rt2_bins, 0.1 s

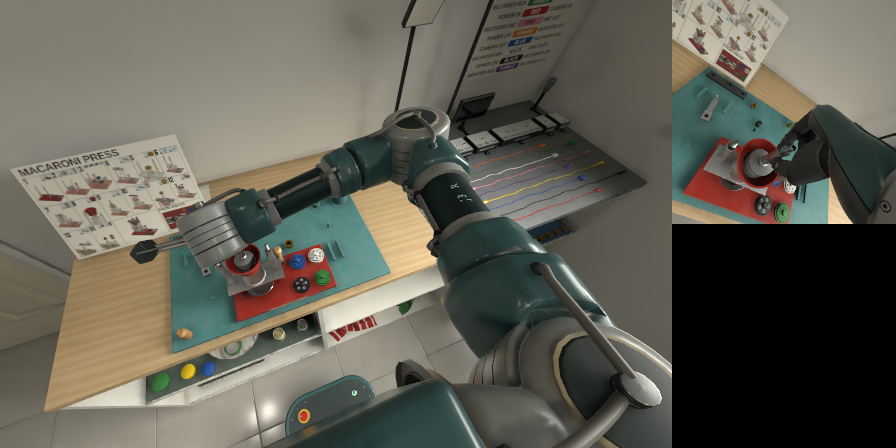R 462 74 271, 1 2 -100, 100 -4 1, 2, tips 15 35 124, 16 58 126, 7 45 63, -10 43 56, -22 42 51. Base. Camera 121 -27 762, 53 -20 -83, -36 -93 0

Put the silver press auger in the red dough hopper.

0 128 128 126 128 128 128 254 128 128 128 128 128 128 128 128 128 128 128 128 128 128 128 128 128 128
